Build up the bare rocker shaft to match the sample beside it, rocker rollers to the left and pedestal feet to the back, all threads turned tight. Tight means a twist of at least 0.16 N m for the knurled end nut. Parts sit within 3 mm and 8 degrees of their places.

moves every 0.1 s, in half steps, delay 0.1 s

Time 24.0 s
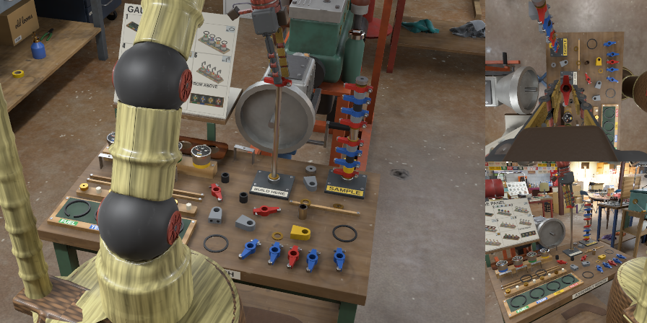C536 R526673577522597495480500402025e484571484

R503510497
hold
hold
hold
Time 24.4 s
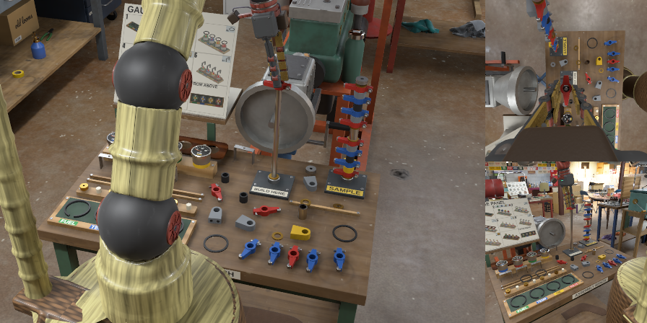C536 R526675577522598495480500402025e484571484

R501522496500500497500
R500554494499500493500
R499584496497500483500
R497596497496500473500
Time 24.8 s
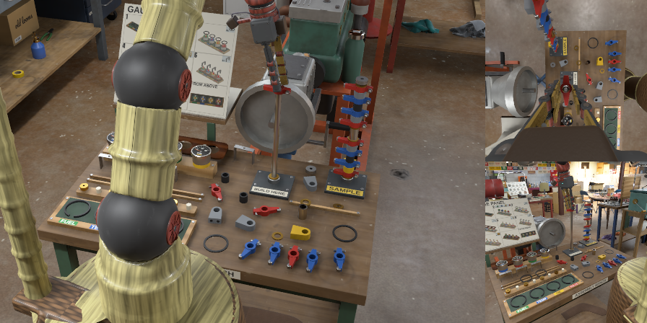C536 R526682577525597495479500402025e483574488

R494604497495498472500
R496606496496498476500
R499604496497500486500
R500602497500500494500
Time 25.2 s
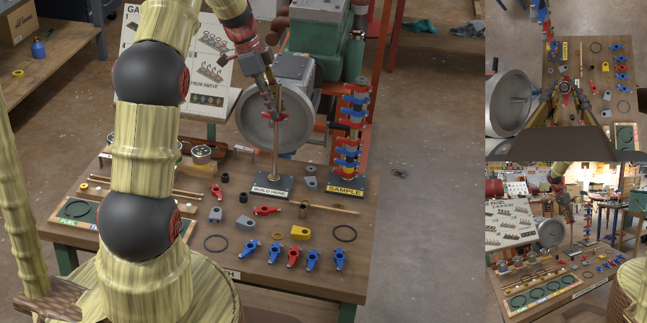C536 R525704577542590491480500402025e480584497

R500602497
R501602496
R500600497
R500594497
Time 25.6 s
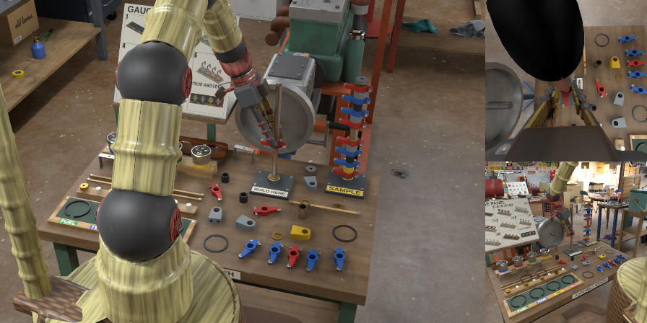C536 R526726577543590491480500402025e482596505

R500578497
R500562497
R500544497
R500530497
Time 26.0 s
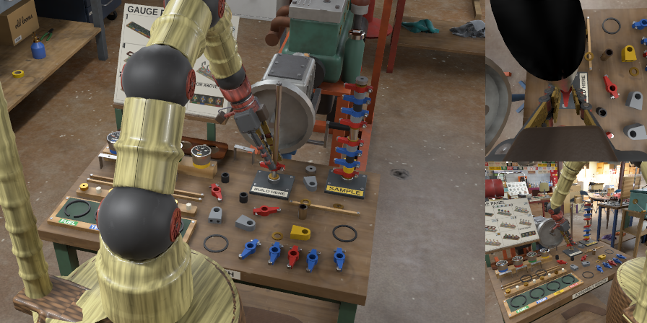C536 R525742577543590491480500402025e482605510

R500512497
hold
R500496497
hold
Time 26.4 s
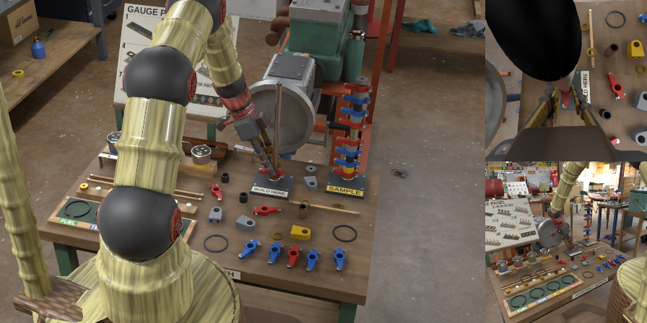C536 R525745577543590491480500402025e483606511

R500496497500500500516
hold
R501496496
hold
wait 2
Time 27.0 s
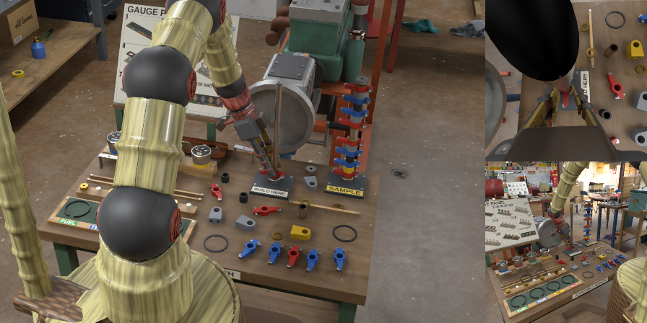C536 R525745577543590491480500402036e483606511

hold
hold
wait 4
R484486501500500500523
R469472503
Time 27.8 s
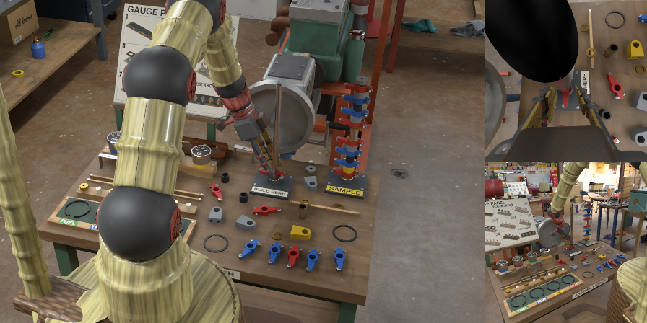C536 R525745577543590491480500402041e482606511

R455460494
R454458475500498500500
R460456442501484504500
R473460406500466511500
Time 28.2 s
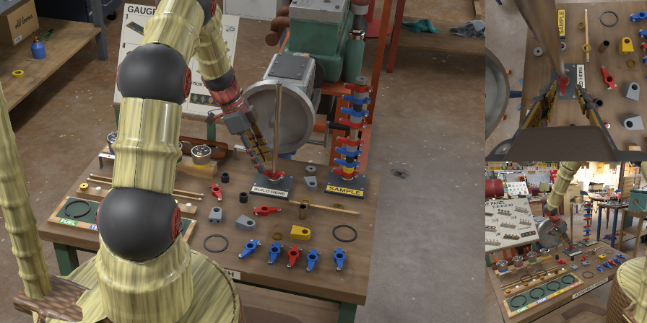C536 R516738575543590492482500402046e477597505

R493464390498442518500
R508472391497424523500
R522482414496428521500
R527490437493442518500
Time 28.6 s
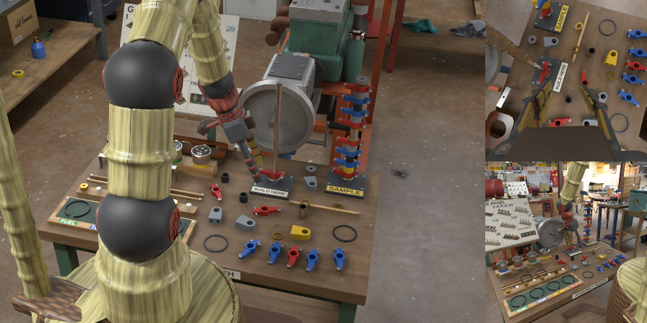C536 R515731553531595508525500403064e481579486

R530494454491450514500
R530494456491450514500
R534496455490452513500
R539496457490452510500
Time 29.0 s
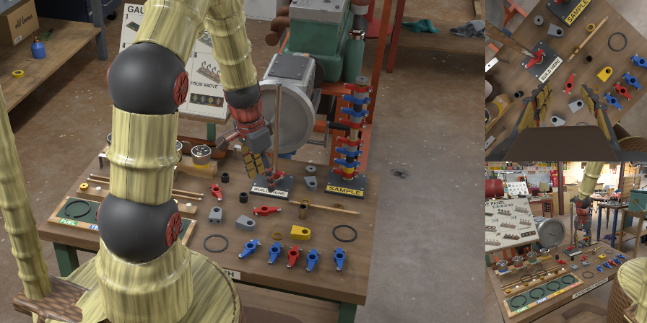C536 R520731544517598512558500419064e490574481

R540498461490452510500
R544500459489448508500
R559508448484440510500
R571516441482434510500
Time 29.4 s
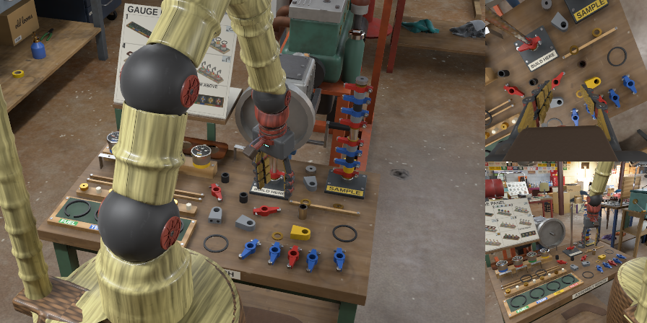C536 R529731535506599509583500444064e500574479

R568528444484446507500
R554538452490464501500
R534536464494482500500
R520526475499492499500
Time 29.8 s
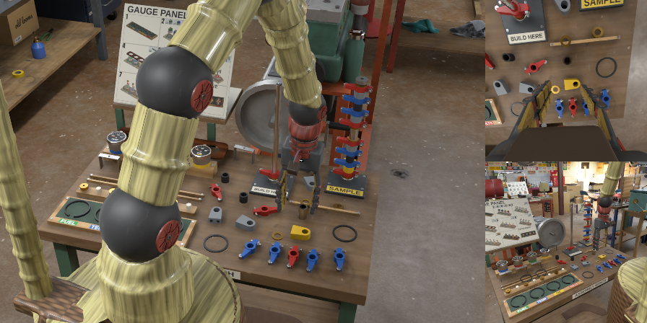C536 R542738525499600501597501475064e510579480

R507514487
hold
hold
R499496499
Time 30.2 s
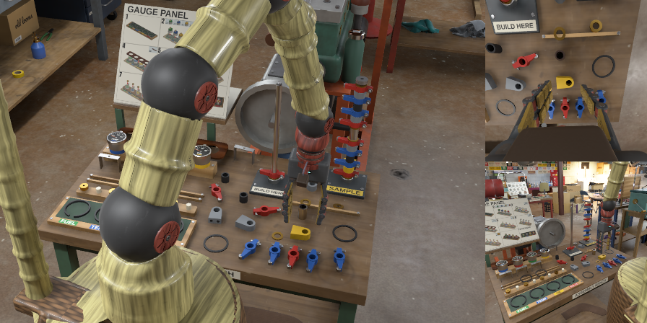C536 R544741523499600500597501476064e512581480

hold
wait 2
R496498499
hold
hold
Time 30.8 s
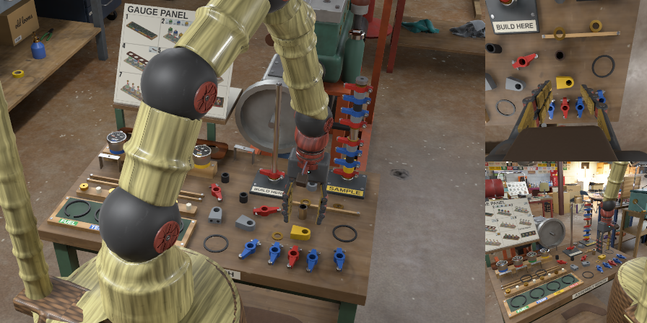C536 R543741523500600500597500476064e511581480

hold
R499512499
R497530500
R496544499
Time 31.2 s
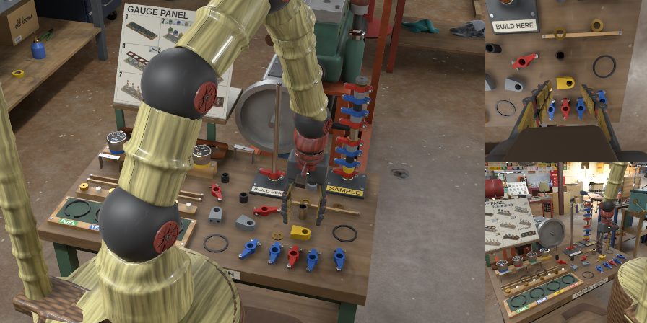C536 R543744523500600500597500476064e513583482

R497542500
R499530499
R499516496
R500504497
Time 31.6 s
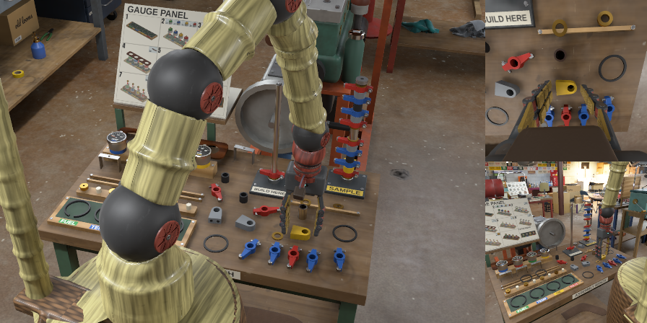C536 R543751523500600500597500476064e515588485

hold
hold
R499498499500500500473
R499500499
R499500499
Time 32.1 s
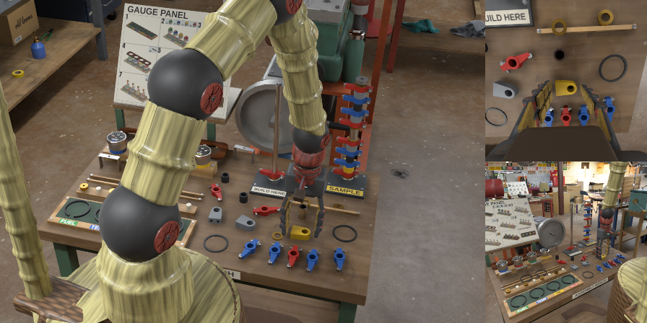C536 R543752523500600500597500476064e515588485

R499500499
hold
hold
hold
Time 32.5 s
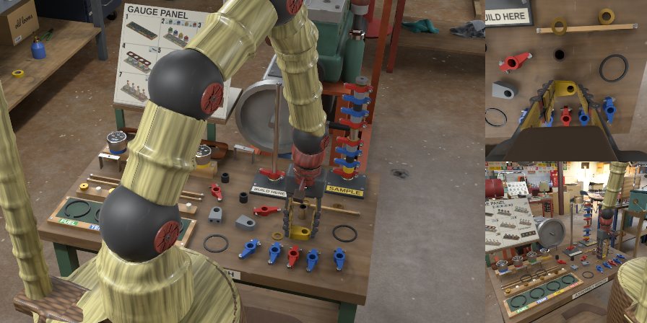C536 R543752523500600500597500476047e515588485

hold
hold
R499476499
R496452501
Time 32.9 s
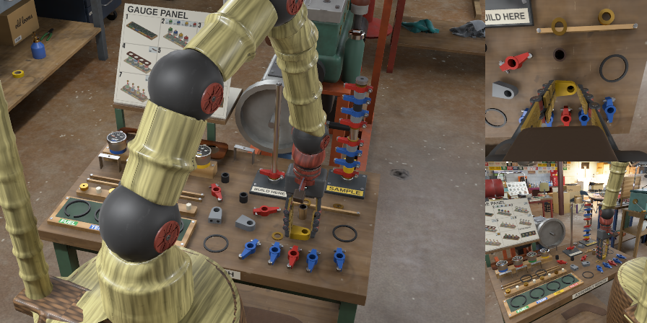C536 R543751523500600500597500476047e515587485

R491422511500506500500
R483402520500514500500
R474384534500530500500
R466376545499544501500
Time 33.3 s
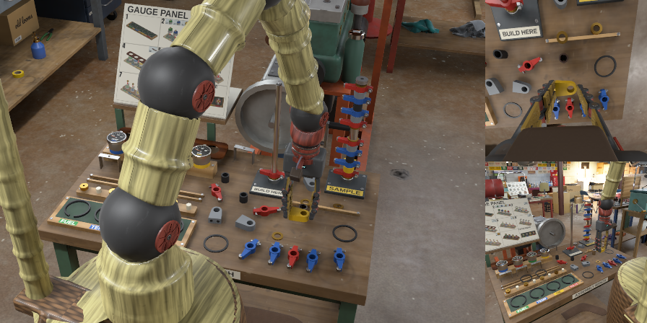C536 R540733527500600501594500466047e506576478

R463374548499562501500
R467374549499574501500
R471374548501578501500
R475374549501580501500
